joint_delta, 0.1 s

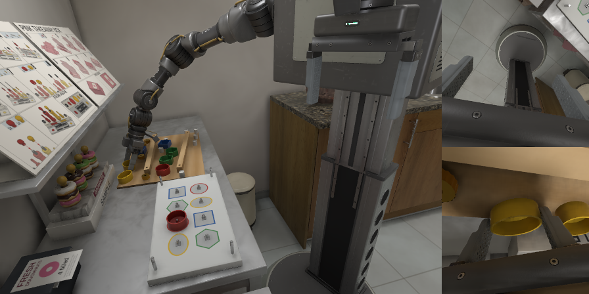R joints 54 70 -99 68 -19 1 96, 489 -658 33, 45 -3 -89, 7 100 0, 65. L joints 138 17 -115 144 -48 21 -146, 321 138 396, 0 0 -100, 0 -100 0, 110. Torso joints 898. Base. Camera 681 302 506, -52 -73 -44, -79 61 -8

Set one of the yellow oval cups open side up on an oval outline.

R507508502512491496499497 B500500500
